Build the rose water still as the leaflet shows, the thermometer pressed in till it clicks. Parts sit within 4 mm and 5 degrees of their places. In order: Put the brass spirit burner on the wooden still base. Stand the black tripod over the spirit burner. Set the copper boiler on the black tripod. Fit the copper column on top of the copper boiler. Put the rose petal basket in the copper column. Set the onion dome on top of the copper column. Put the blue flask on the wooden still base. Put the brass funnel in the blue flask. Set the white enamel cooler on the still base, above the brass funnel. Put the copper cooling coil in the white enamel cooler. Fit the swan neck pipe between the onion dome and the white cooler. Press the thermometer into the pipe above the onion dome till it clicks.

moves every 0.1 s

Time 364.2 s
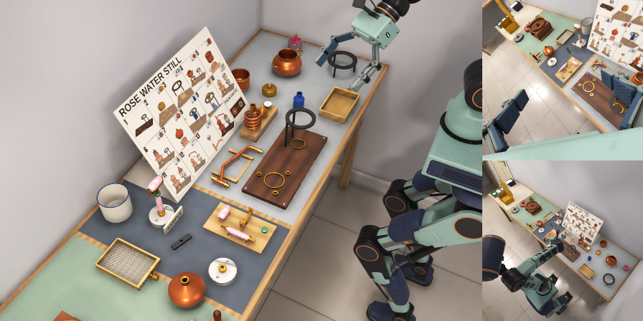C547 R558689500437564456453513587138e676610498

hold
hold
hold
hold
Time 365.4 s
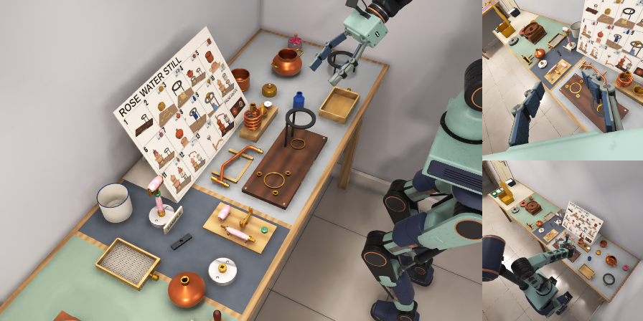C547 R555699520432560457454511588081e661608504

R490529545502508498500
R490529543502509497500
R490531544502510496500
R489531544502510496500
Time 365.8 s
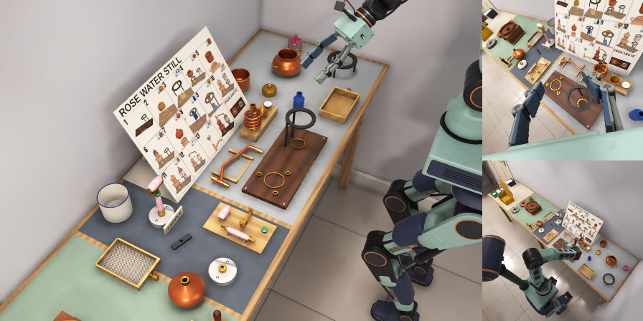C547 R550712539430564467466511593081e645609511

R489531543502511496500
R488532542502511495500
R488532542502512495500
R488533542503512495500
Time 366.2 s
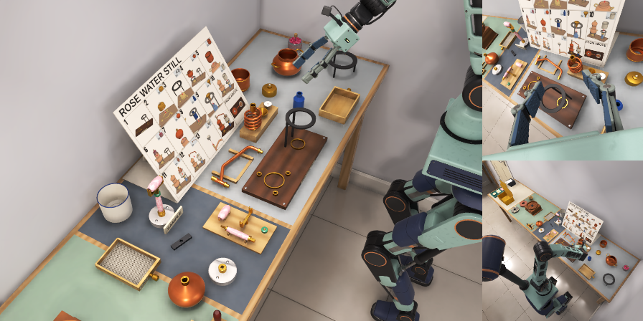C547 R546724555431569478480511597081e629614519

R489533542503512495500
R488533542503512494500
R488532541503513494500
R488533541503513494500
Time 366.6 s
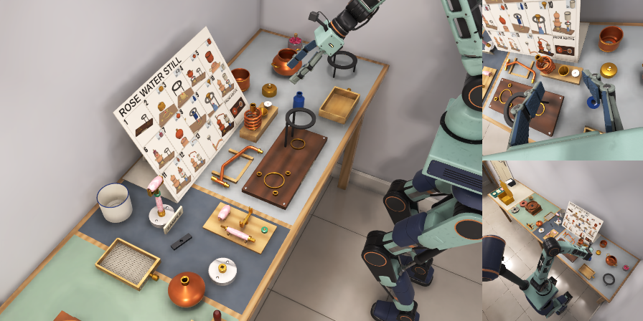C547 R540740575435576494501509600081e616622526

R488533540503513495500
R487534540503513495500e469525511
R487533539502513494500
R487533539502513494500
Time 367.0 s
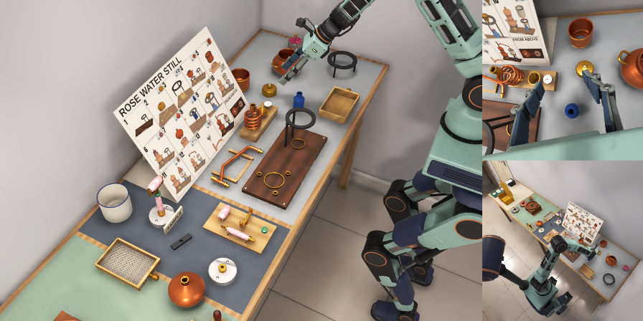C547 R535755593442581507520505598081e603633532

R487532536503513494500
R488528530503511495500
R489523523502508497500
R493516514502505498500
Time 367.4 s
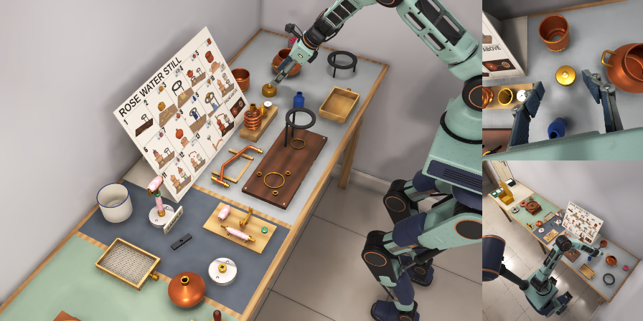C547 R531766604449585516532501595081e593645536

R496511507501503499500
R497505502
R499501501
hold
hold
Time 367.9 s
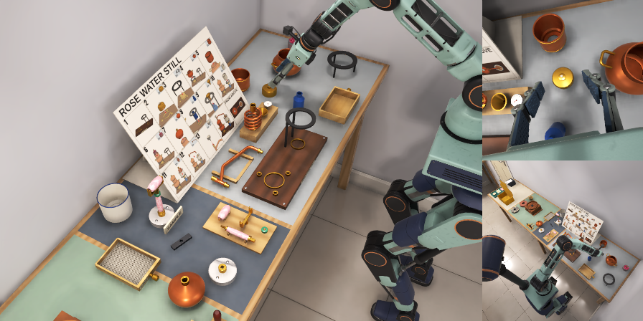C547 R530769606450585518535500594081e591648537

hold
hold
R498504500
R495509501
R492517501
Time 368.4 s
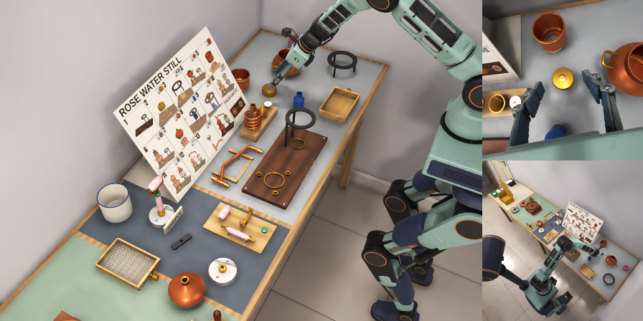C547 R529771606450585518535500594081e590649538

R490522502
R490523502e489520504
R491519503
R494513502
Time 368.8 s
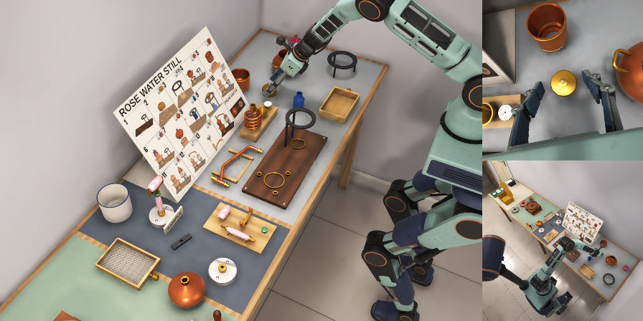C547 R525780607451585518535500594081e586657540

R497509502
R498504501
hold
hold
hold
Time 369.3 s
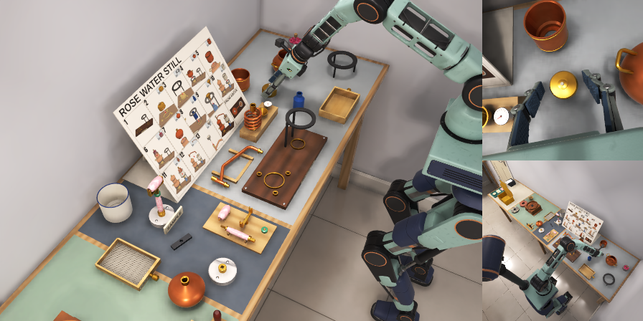C547 R524782607450585518535500594081e586659541

R500500500501500500466
hold
hold
hold
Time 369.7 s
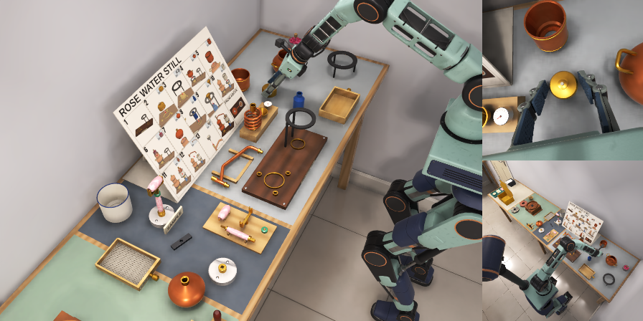C547 R524782607450585519535499594058e586659540

hold
hold
R500498500
R500493500
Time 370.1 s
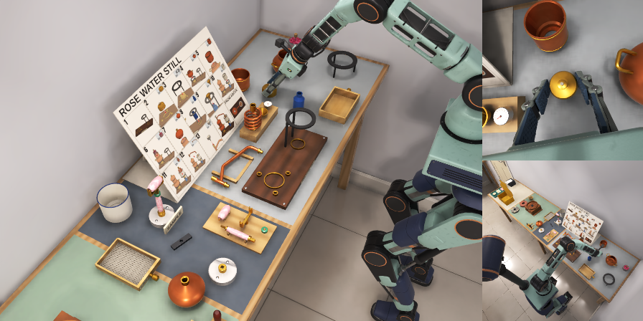C547 R524782607450585519535499594055e586659540

R501487496
R502483489500499500500
R503478480500497500500
R504472470500496500500
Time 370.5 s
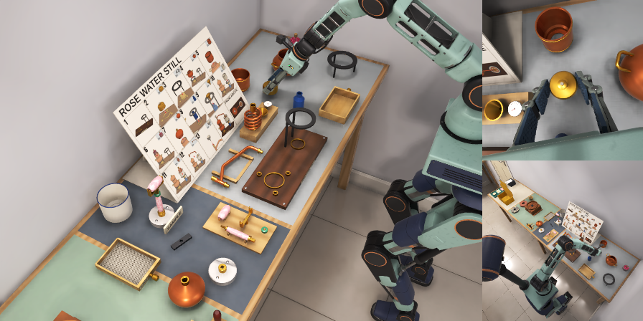C547 R525775603450585518533499594055e588652537

R505468463499495500500
R503466458499494500500
R502467457500493499500
R500467455500493499500
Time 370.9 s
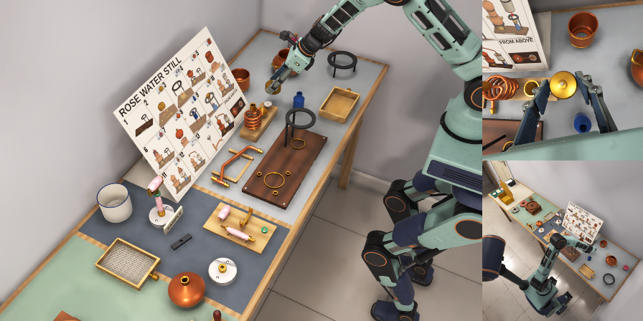C547 R526761586448585514525499597055e595637526

R499469454499493500500
R496471453499492500500e518478472
R494474451499491500500
R491479449500491500500
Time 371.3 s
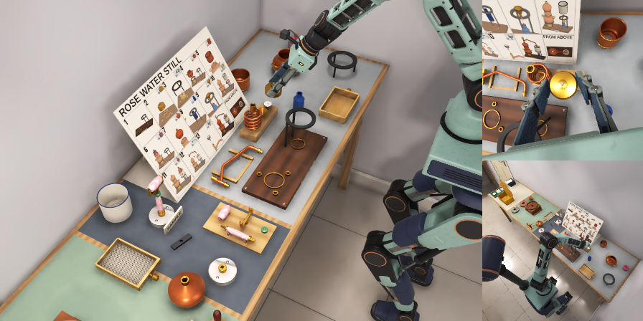C547 R525748565447585508514500599055e603627514

R490486447500491500500
R490496447500491499500
R490505447500492500500
R492513446499492500500
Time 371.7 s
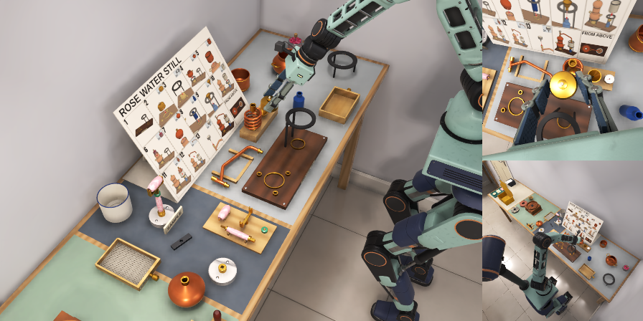C547 R520746542447585501501499600055e607623506

R496520449499492500500
R499526450499492500500e490507493
R503529451499493500500e487509489
R505529453500494500500
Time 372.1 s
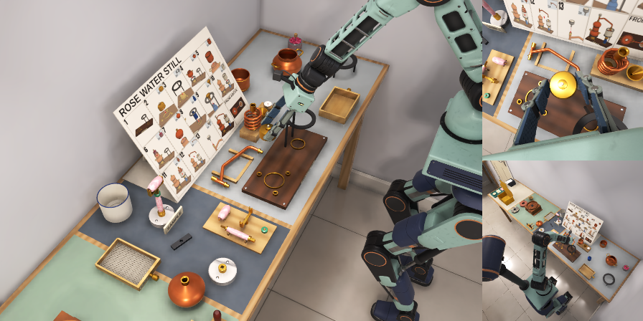C547 R519756521447585495490500599055e603626503

R507529455500495500500
R508529457500495500500
R509527461500495501500
R508521470500497501500
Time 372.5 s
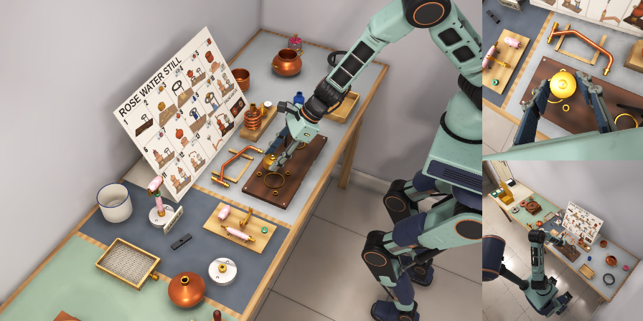C547 R522769502448585491482500598055e597632490

R506516480500498500500
R503513490
R501508497
hold
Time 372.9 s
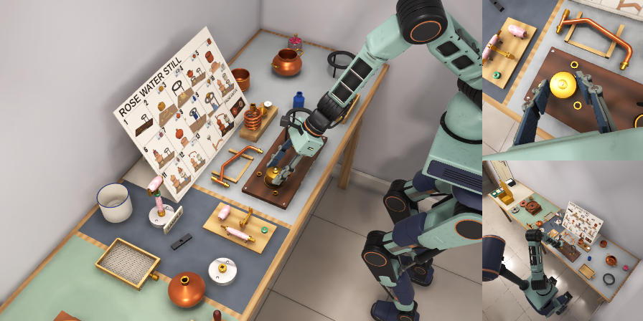C547 R524774496448585490480500598055e594637483

hold
hold
R500501499
R499502499500499500500
R498504499
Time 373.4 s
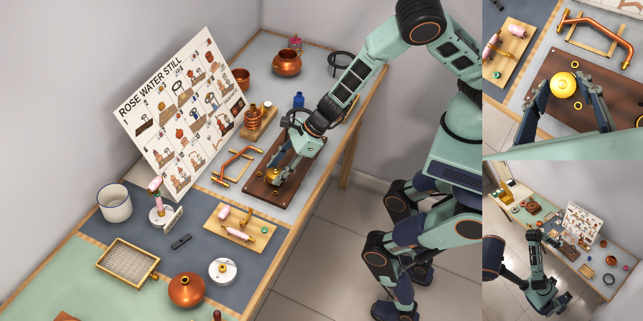C547 R524775496448585490480500598055e594637483

R499505499500499500500
R500505499
R500504500
R500504500
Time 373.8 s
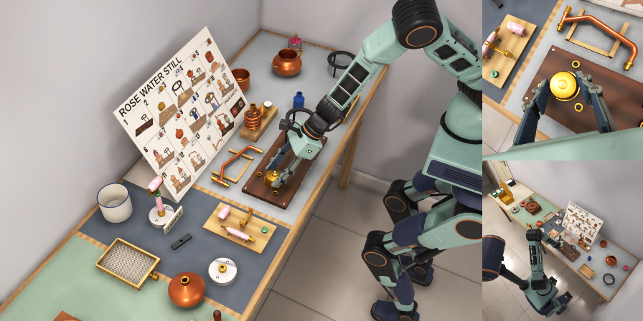C547 R524777496448585489479500598055e592639483

R500504500
R500503500
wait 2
R500500500
hold
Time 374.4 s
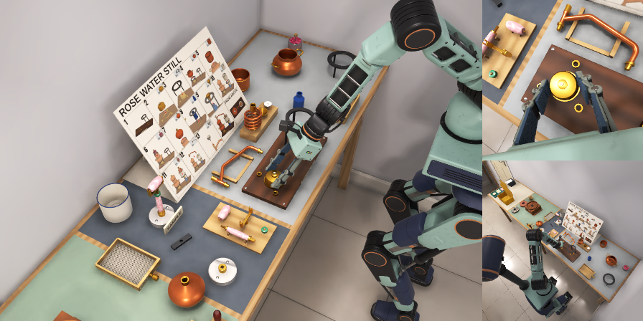C547 R523778496448585489479500598055e592640482

hold
hold
R500500500500500500540
R500500500500500500540
R500500500500500500540
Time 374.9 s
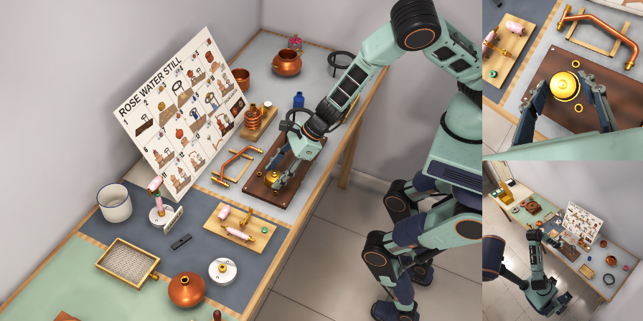C547 R523778496448585489479500598068e592640482

R500500500500500500540
R500500500500500500540
R500500500500500500540
R500500500500500500529
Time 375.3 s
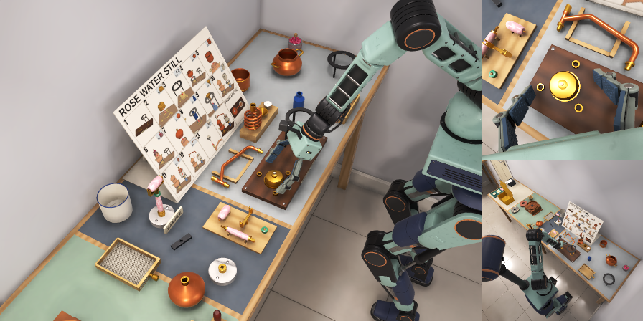C547 R523778496448585489479500598123e592640482

hold
hold
hold
R501499500
R503494501
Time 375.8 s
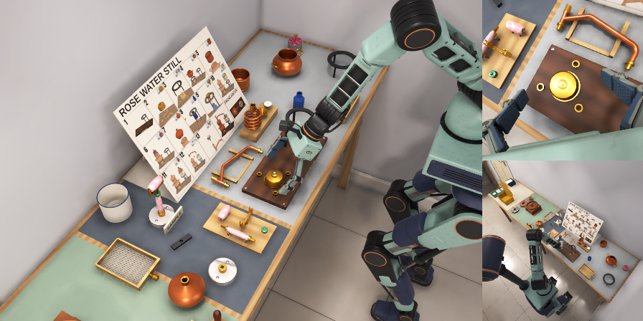C547 R524778496448585489479500598138e592640482

R505488501
R506483502
R504478505
R499475511
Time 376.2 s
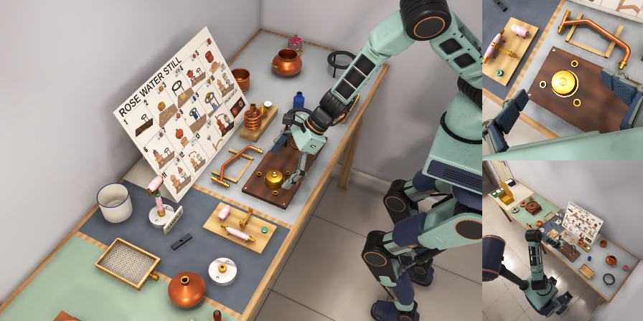C547 R526772496448585489479499598138e597634485

R496470519
R496465528500501499500
R500463536500502499500
R506466543500504500500
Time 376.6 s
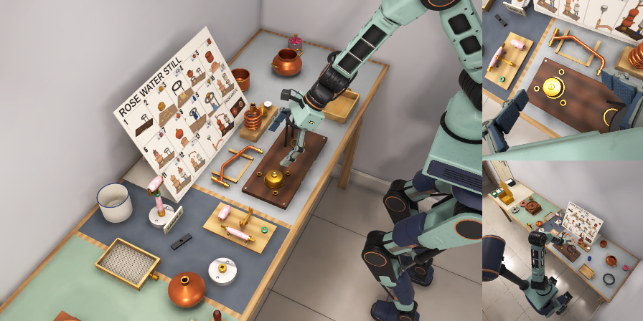C547 R525756508448585490481499598138e607624500

R512473546500506499500
R518479548500508499500
R523485549500508499500
R526491549500509499500
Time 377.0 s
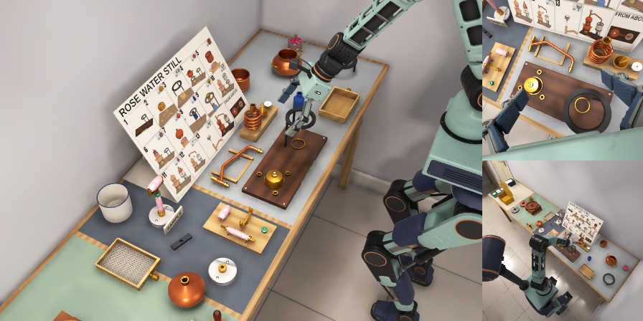C547 R532746529448585496491499600138e617618507

R528495550500510499500
R529498549500510499500
R530501548500509499500e505499509
R530503548500510499500
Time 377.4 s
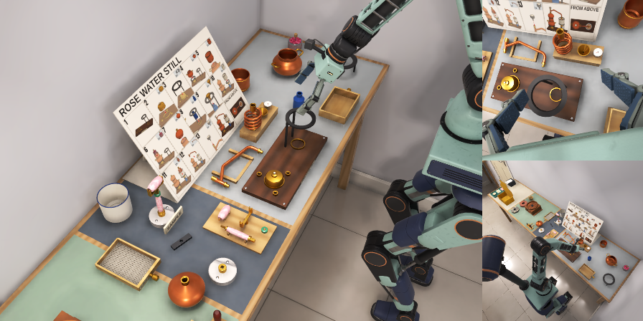C547 R545745550448586503505500600138e621616512

R531505548500510499500
R530506547500510499500
R530507547500509499500
R530508547501509499500
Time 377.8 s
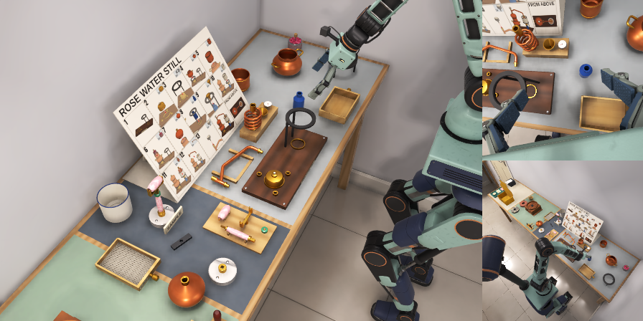C547 R558748570450586509520501598138e621617519

R530509546501509499500
R530509547500510499500
R530510548500510499500
R530510548500510499500e489513522
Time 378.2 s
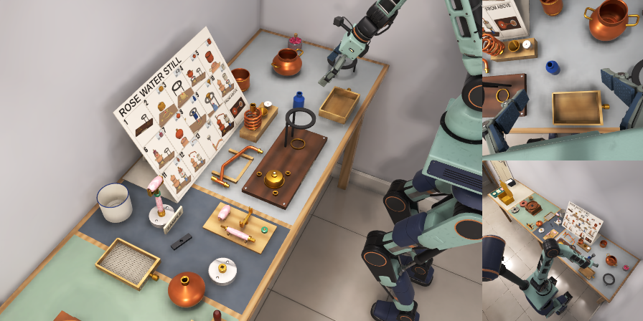C547 R571752590453587516533501594138e618621528

R529511547500509499500
R527511546501509499500
R528511548501509499500
R528511548501509500500
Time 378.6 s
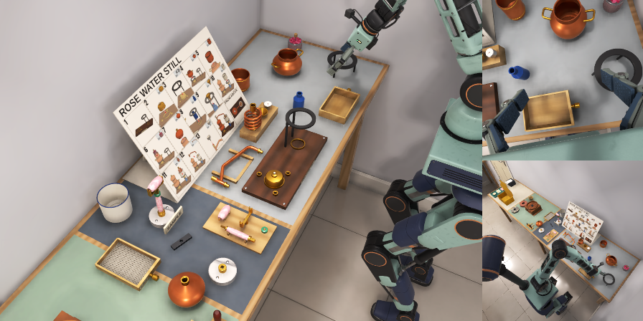C547 R584756611457587522545500589138e614628539

R527513548500509500500
R525513546500508499500
R522512543501507499500e495522525
R517510535501506500500
